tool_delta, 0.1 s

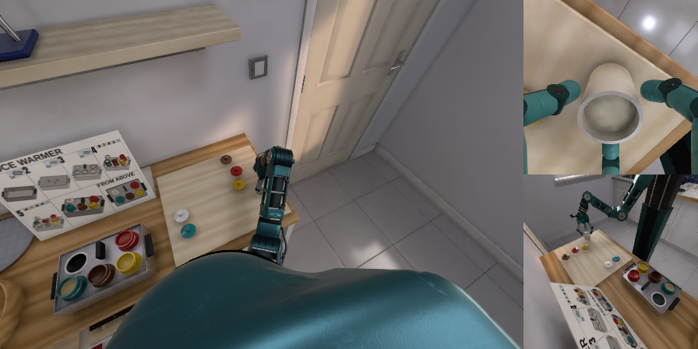R 19 668 426, 0 100 0, 49 0 -87, 64, tips 0 -40 152, 35 20 152, -35 20 152. Base. Camera 1606, 0 82 58, 100 0 0

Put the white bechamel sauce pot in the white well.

R500500500500500500492t500503500i496498500m504498500 B500500500
